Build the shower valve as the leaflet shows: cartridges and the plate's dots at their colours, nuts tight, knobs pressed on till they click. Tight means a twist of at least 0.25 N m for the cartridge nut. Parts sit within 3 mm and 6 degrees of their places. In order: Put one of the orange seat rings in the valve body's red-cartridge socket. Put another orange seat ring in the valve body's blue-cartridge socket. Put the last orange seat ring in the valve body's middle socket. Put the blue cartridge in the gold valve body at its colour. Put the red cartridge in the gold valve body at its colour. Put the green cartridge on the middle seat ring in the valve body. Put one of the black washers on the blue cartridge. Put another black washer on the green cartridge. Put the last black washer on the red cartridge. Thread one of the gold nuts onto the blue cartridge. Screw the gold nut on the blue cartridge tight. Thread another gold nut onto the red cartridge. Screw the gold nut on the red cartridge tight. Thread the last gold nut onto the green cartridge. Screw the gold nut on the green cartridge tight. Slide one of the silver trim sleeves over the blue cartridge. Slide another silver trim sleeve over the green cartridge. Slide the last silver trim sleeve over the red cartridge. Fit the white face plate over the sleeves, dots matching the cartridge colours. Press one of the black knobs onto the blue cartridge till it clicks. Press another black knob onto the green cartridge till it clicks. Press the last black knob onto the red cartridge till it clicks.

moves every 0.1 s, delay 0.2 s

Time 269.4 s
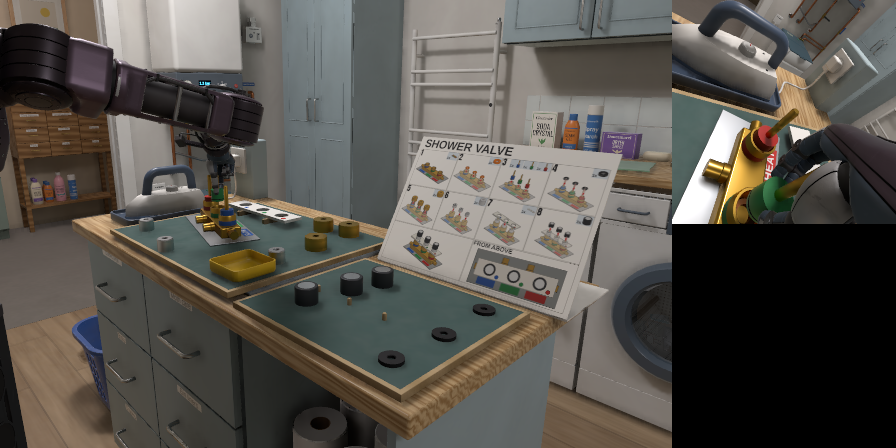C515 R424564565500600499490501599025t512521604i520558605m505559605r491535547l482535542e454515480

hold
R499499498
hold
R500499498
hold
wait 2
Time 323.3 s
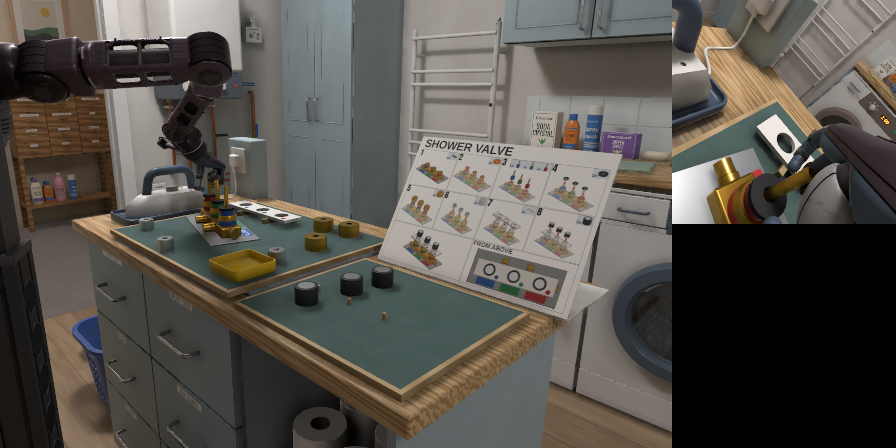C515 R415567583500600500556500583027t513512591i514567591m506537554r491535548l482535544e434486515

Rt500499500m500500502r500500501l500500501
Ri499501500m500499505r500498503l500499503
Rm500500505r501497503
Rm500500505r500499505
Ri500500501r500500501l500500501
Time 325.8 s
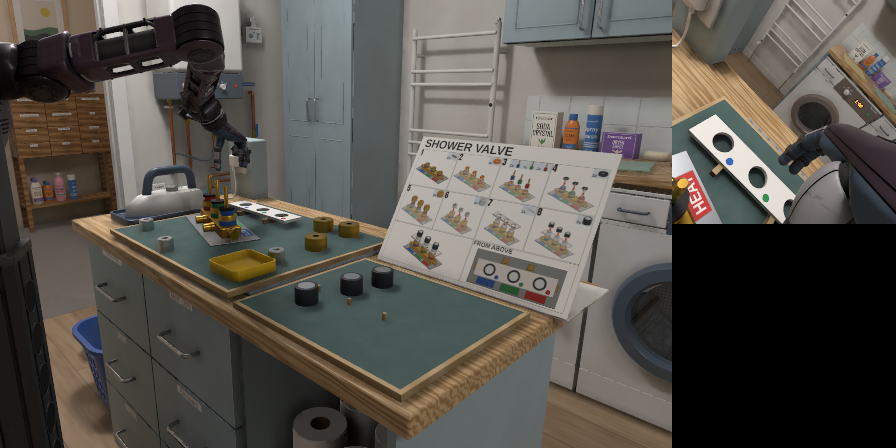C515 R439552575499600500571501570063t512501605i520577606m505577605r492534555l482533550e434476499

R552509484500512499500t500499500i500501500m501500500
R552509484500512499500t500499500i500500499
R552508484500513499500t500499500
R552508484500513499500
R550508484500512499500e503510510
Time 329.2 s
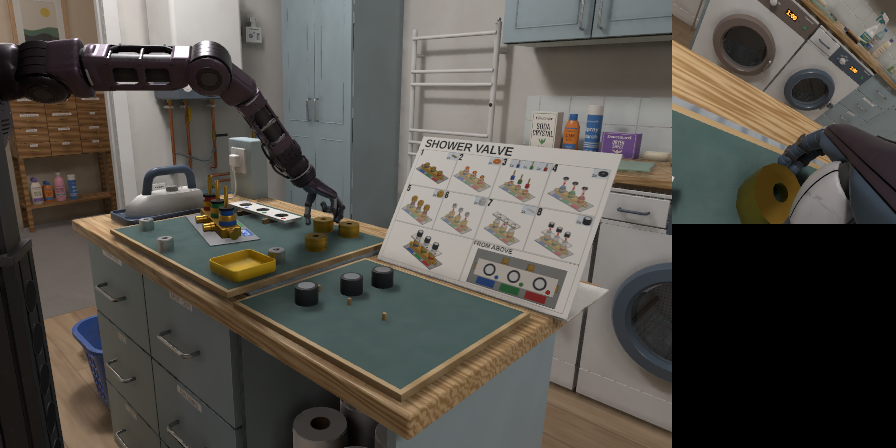C515 R491582559500600500594500535062t513502605i520576606m506577605r492534555l482533550e435492516

Rt500511500
R498499500t500510500i500490500
Rt500499500i500503500m500501500
Rt500507500i500501500m500499499r500500498l500501498
Rt501514498i499497499m500495498l501500498
Rt501515498i499494499r500500497l501500498
Rt501517497i499490499m500488498l501500498
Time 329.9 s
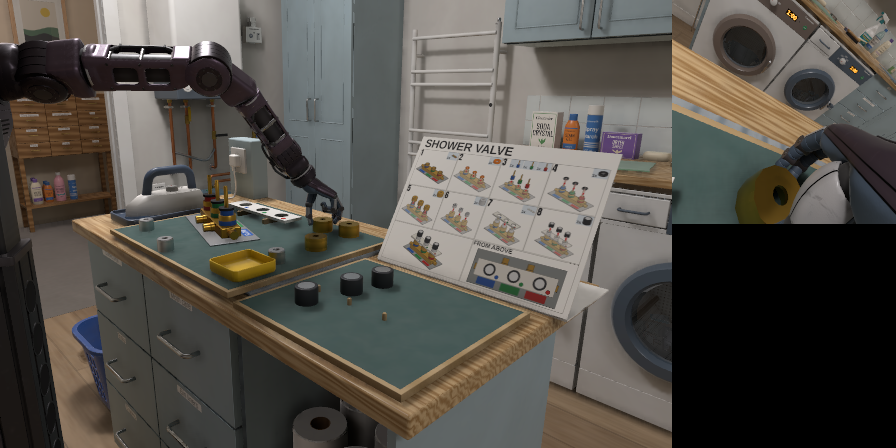C515 R491582559500600500594500535048t513510605i520571606m505570605r492534554l482533549e435492516

Rt501517497i500489499m500487498r500500498
Rr500500498l500500498
Rt500518497r500500498l500500498
R498497500i499491499m500489498r500500498
R497489500
R495479499i499492499r500501498l500501498
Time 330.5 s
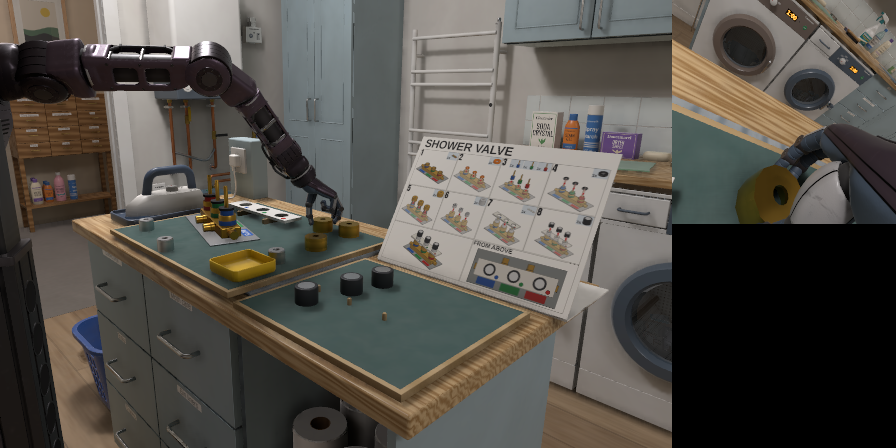C515 R491582559500600500594500535045t513511605i520568605m505568605r492533550l482533545e435492516

R489469497
R482465495500499501500e501479470
R474467494500493501500
R469474493500486500500t501519497r500501499l500501499
R460477491500482500500
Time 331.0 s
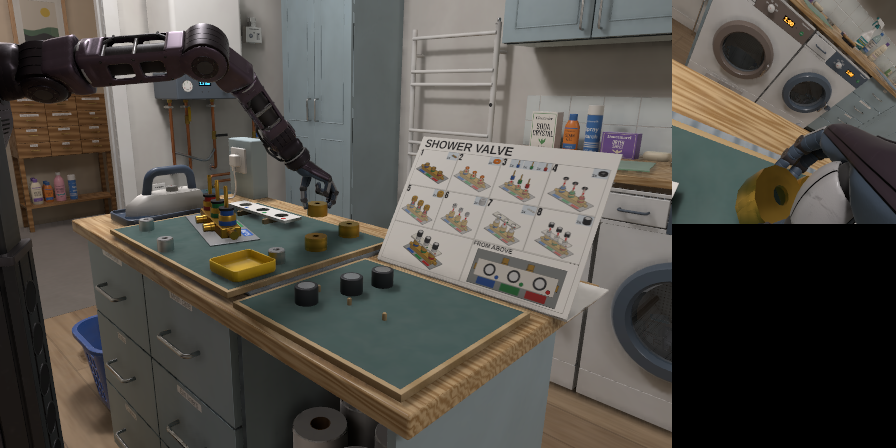C515 R485569558500600500593500538045t513511605i520568605m505568605r492534548l482534544e435483504

R453475489500482500500
R448474488500482501500e489477464
R446473488500482501500r499501499
R446474488500481501500
R447474488499481501500
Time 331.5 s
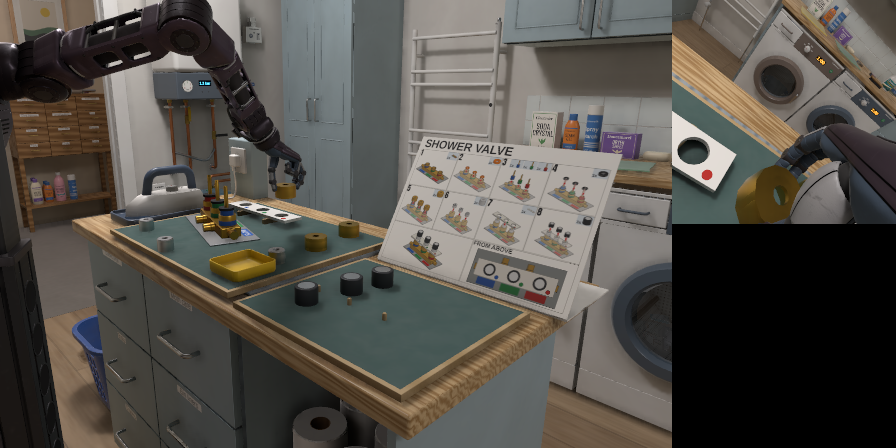C515 R463556553500600500577500564045t513511605i520568605m505568605r492535547l482535543e430471486

R448475488499482501500
R449475489500483501500
R457480491500485501500
R466487493500487501500
R478500496500492501500
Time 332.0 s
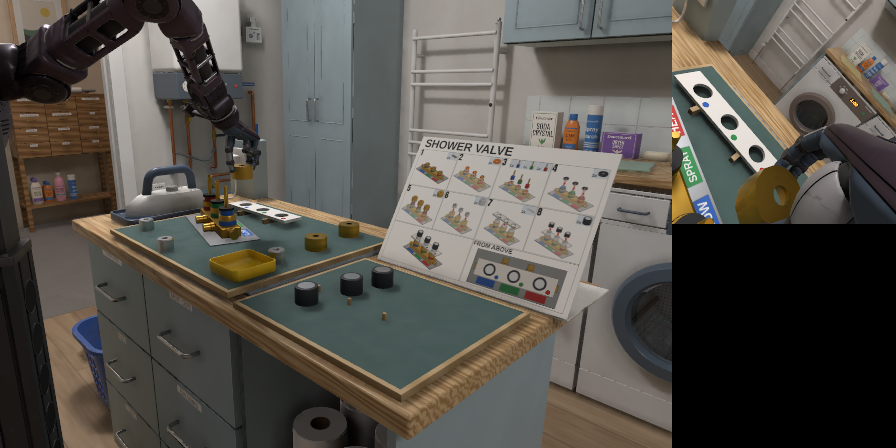C515 R439544547500600500555500583045t513511605i520568605m505568605r491536547l482535543e421459475

R487510498
R493511500
hold
hold
hold
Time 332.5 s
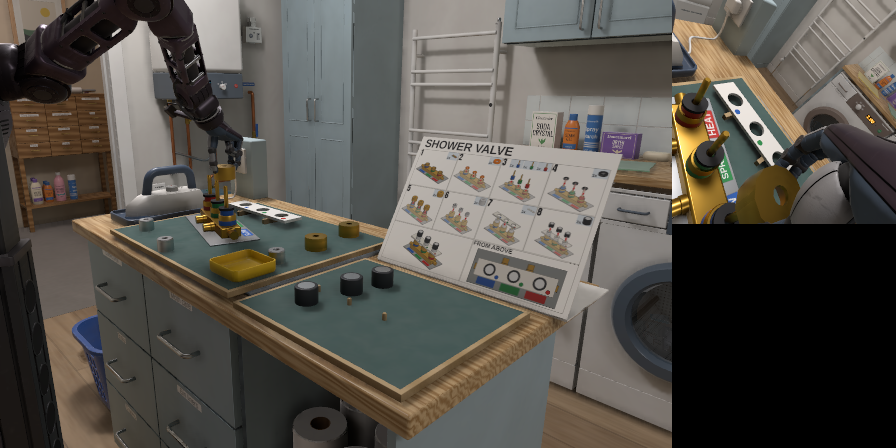C515 R434547546500600500549500587045t513511605i520568605m505568605r491536547l482535543e421461472

R499504500
R500509500499499500500
R500512501
R499512501
R498514501
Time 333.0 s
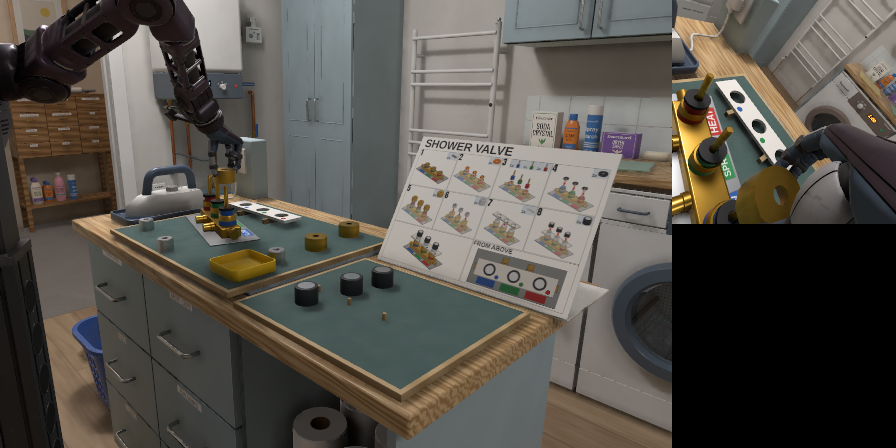C515 R434550546499600499548501587045t513511605i520568605m505568605r491536547l482535543e423463473

R498517500
R498521500
R499523500
R499524501
R498523501
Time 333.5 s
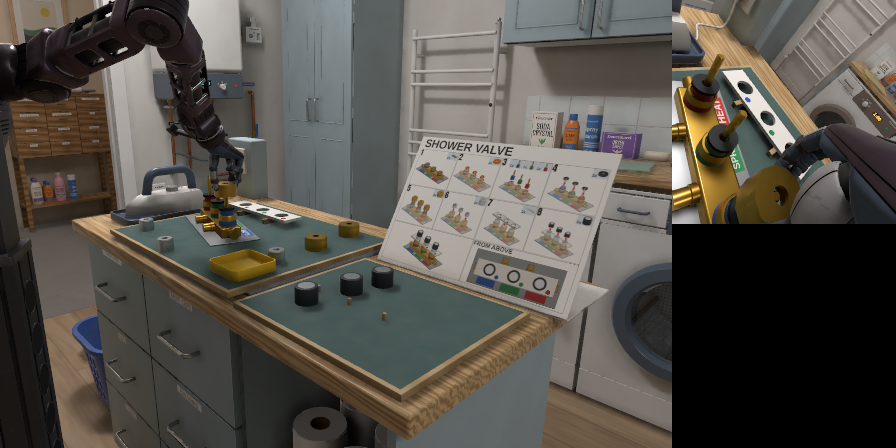C515 R434559545499600499548501587045t513511605i520568605m505568605r491536547l482535543e427473472

R498521501
R499517500
R499510500
hold
hold
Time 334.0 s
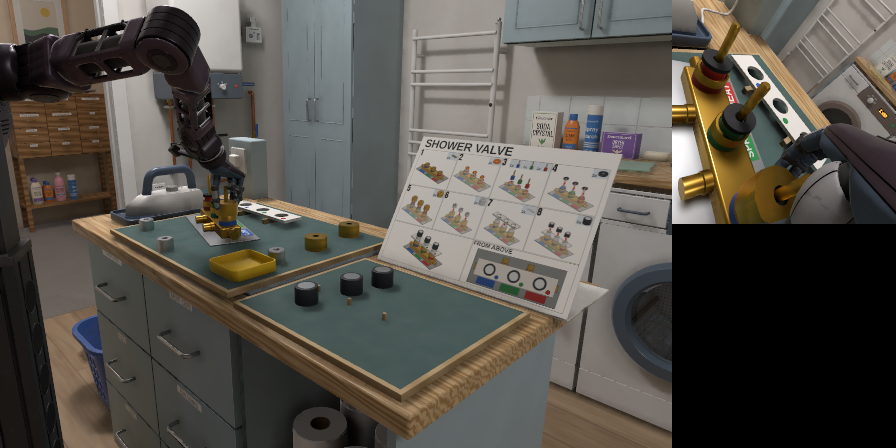C515 R434569546499600500548501588045t513511605i520568605m505568605r491536547l482535543e429483473

R498500500500522500500
R498500499500544500500t500516498i498493500m501490498
R497500499500557500500t500515498
R498500499499557499500t501514498m500491498e514515542
R498499500499549499500t500513498e515494554
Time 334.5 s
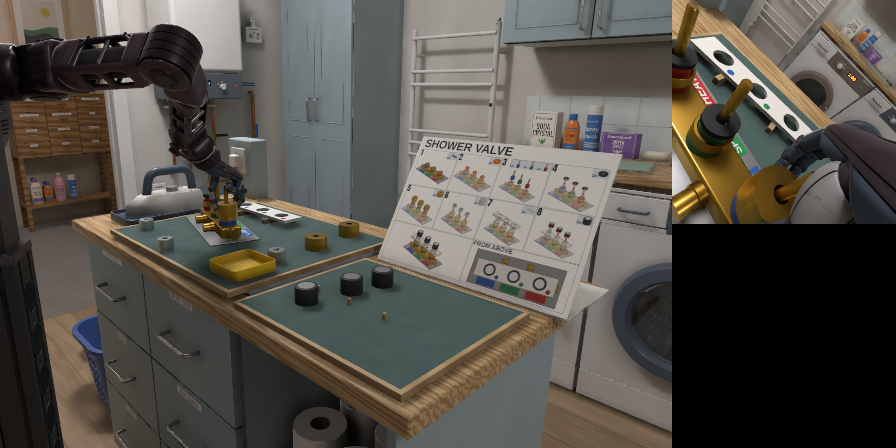C515 R434569546499600500583501556045t513511605i520569606m506569606r491536547l482535543e431492475

R499499500499540499500t500512498m500490498e511474561
R499499499499535499500i499493499e505466562
R498499499499536500500e499467562
R498500499499539500500m500492498e495477554
R498500499500542500500e493485545
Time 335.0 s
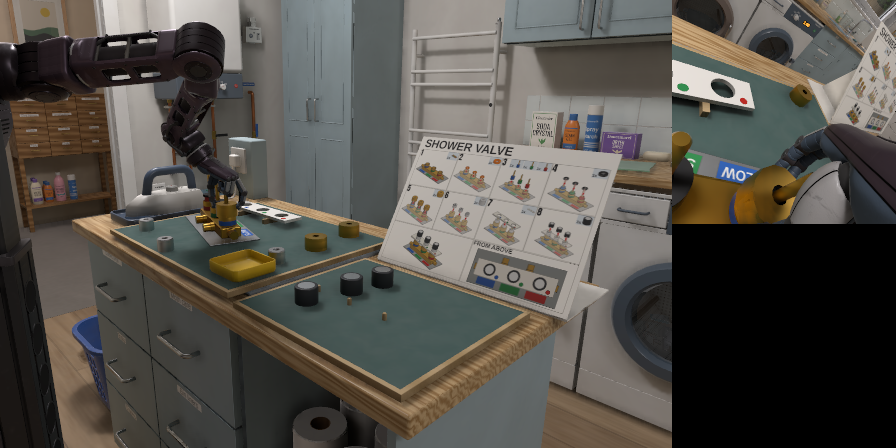C515 R434569546500600500599500487046t513510604i520568605m506568605r491536547l482535543e435482503

R498499499500547499500e493492537
R498499499500553499500e493496532
R498499499499557500500e494499525
R498499499499557500500e494497521
R498499499500557500500e493495520
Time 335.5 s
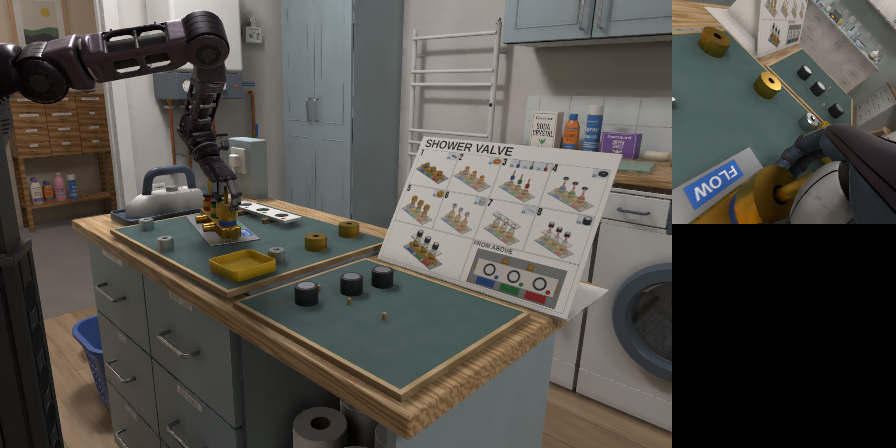C515 R434569546500600500556500417046t513510604i520568605m506568605r491536547l482535543e432477521

R497499499500557500500e492492519
R497499499500557500500e492492517
R497499499500556500500e494494511
R498498499500557500500t499514499i499496500m500493499
R498498500500557500500
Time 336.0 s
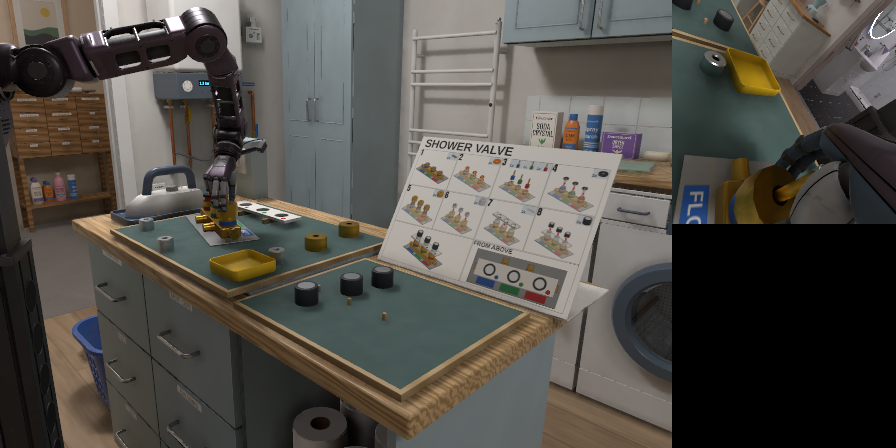C515 R434569545500600499462500407046t513509604i520568605m506567605r491536547l482535543e428474529

R498499500500557500500
R497499499500556500500
R497499500501556500500
R498499500501557500500
R498499500501557500500t502514499
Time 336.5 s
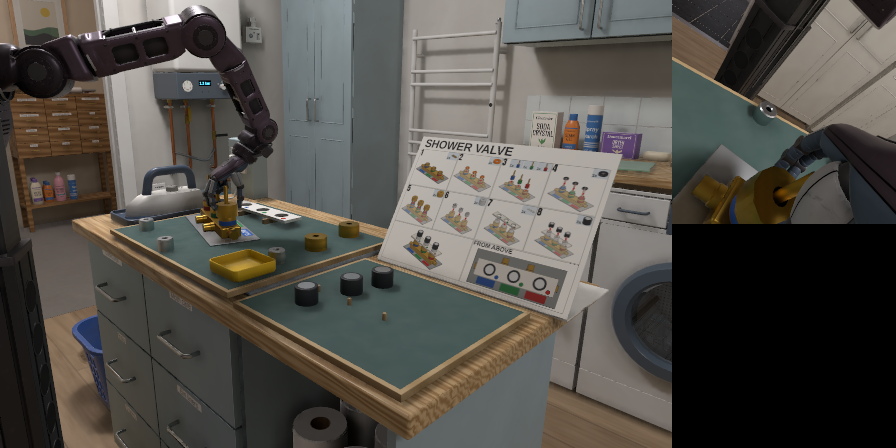C515 R433569545500600499402500480046t512509605i520567605m506567605r491536547l482535543e429472525

R498498500500557500500
R498498500500557500500
R498499500500555500500t502511499i499497500m499494499
R498499499500538500500t501504500i500499500m500498500
R498499499t500499500i500501500m500501500
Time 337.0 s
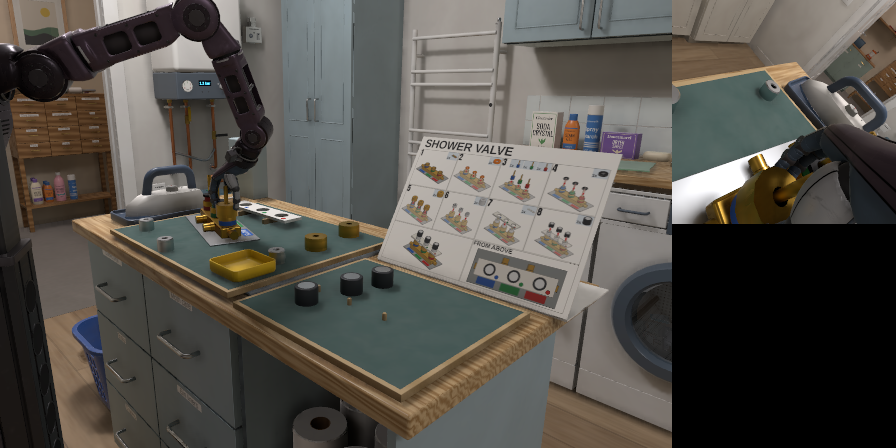C515 R433569546500600499429501570046t512509605i520568606m506568606r491536547l482535543e429465514

Rt500496500i500502500m501502500
R499500501t500494500i500504500m501504500
R499500501501500500500t501493500i500507500m500506500r500500501l500500501
Rt501497500i500505500r500498505l501498505
Rm499502500r500499504l500499503
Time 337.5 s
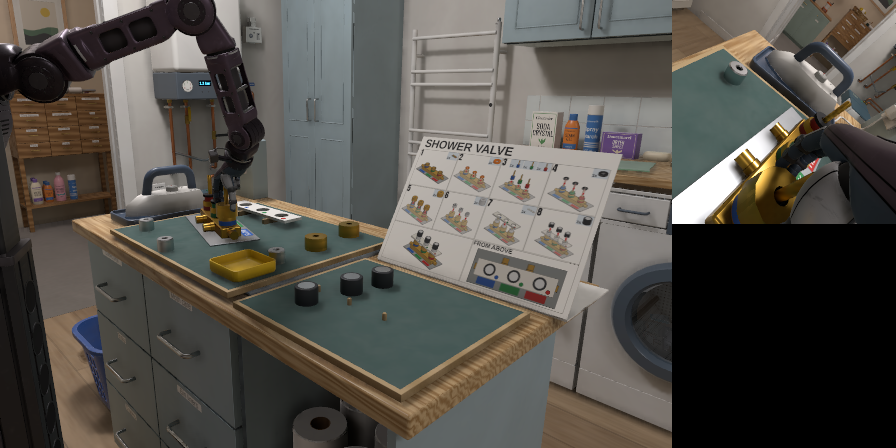C515 R434569545500600499440500580056t511504605i520573606m507573606r491536547l482535543e429465512

Rr501498504l501498505
Rr501498503
R498500500500497500500r500499503l501499503
R499500500500480500500
R499500501500459500500l500500501
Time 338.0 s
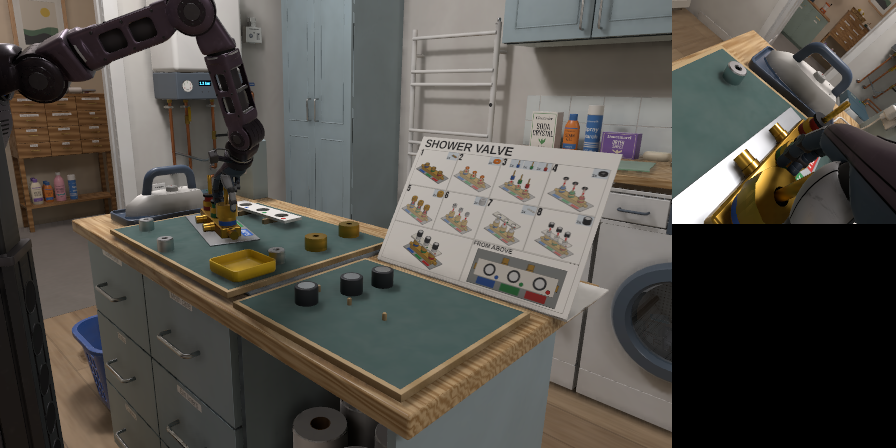C515 R433569545500600500439500579059t512503605i520575606m506575606r492533553l482533549e429465512

R499500501500446500500r500500501
R498500500499443500500
R499500500500443500500r500501501
R499500499500443500500
R499500500500444500500
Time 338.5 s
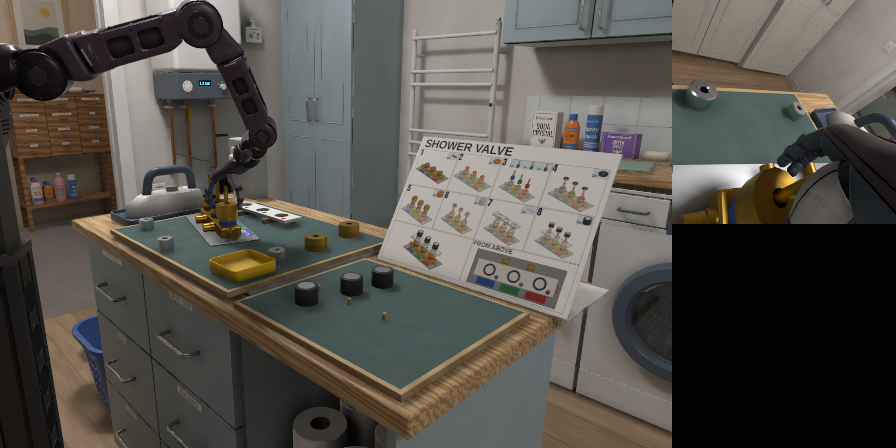C515 R433569546499600500400499507059t512503605i520575606m506575606r492533555l482533550e429471522

R499499500500443499500
R499499500500444499500
R499500500500444499500
R499500500500443500500
R499499500500443500500
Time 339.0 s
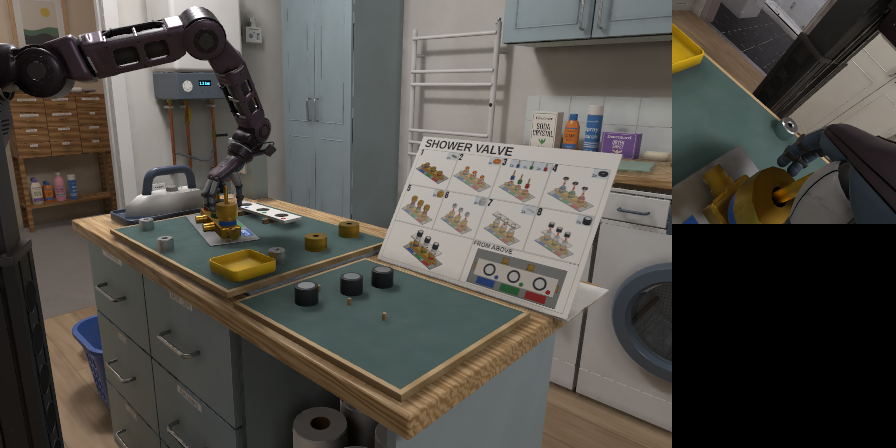C515 R433569545500600500447500415059t512503605i520575606m506575606r492534555l482533550e428474528

R499499500500443500500
R499499500500443499500
R499500500500444499500
R499499500500444500500
R500499500500443500500
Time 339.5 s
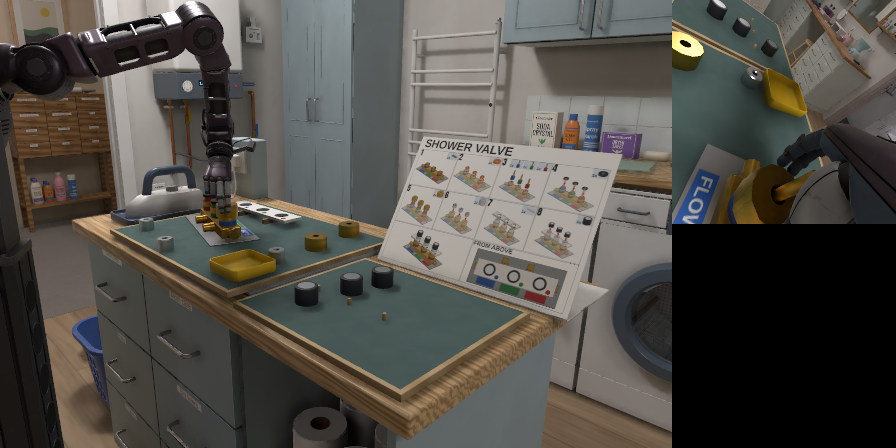C515 R433569545500600500532500405059t512503605i520575606m506575606r492534555l482533550e425470532

R500499500500443500500
R499500500500443500500
R499499500500443500500
R499499500501444500500
R499499500501446500500
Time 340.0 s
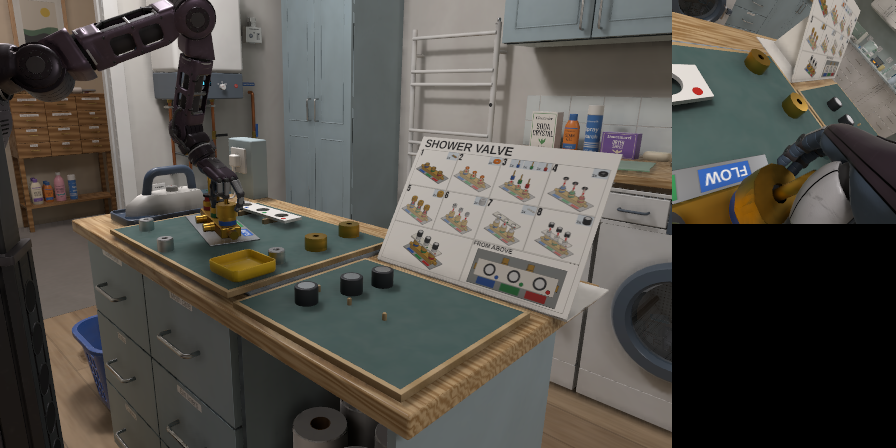C515 R433569545500600499597500475059t512503605i520575606m506575606r492534555l482533550e421463534

R499499500501459500500e507497483
R500499500501474500500e514502469
R500499500501485500500e521509452
R500500500500488500500e522515442
R499500500500488500500e519520440
